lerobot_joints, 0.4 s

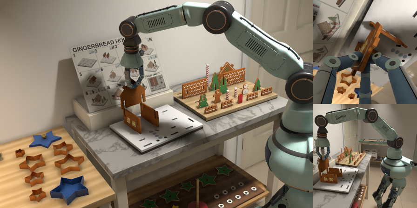R joints 2 41 56 -2 71 -145, 645 -37 1059, 7 -4 -100, -80 60 -8, 3, tips 0 -13 147, 5 5 146, -7 5 145. Torso joints 289. Camera 101 1226 1628, 30 -85 -44, -95 -31 -5
{"j1.pos": 2.5, "j2.pos": 41.2, "j3.pos": 56.1, "j4.pos": -1.8, "j5.pos": 71.5, "j6.pos": -145.3, "grip.pos": 2, "thumb_x.pos": 0.0, "thumb_y.pos": -12.7, "thumb_z.pos": 146.9, "index_x.pos": 5.4, "index_y.pos": 5.2, "index_z.pos": 146.0, "middle_x.pos": -6.6, "middle_y.pos": 5.2, "middle_z.pos": 145.4, "t1.pos": 289.3}

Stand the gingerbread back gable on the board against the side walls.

{"j1.pos": 2.5, "j2.pos": 41.5, "j3.pos": 57.2, "j4.pos": -1.8, "j5.pos": 70.1, "j6.pos": -145.8, "grip.pos": 0, "thumb_x.pos": 0.0, "thumb_y.pos": -0.8, "thumb_z.pos": 140.8, "index_x.pos": -6.5, "index_y.pos": -3.9, "index_z.pos": 138.0, "middle_x.pos": 4.4, "middle_y.pos": -2.8, "middle_z.pos": 138.4, "t1.pos": 289.3}
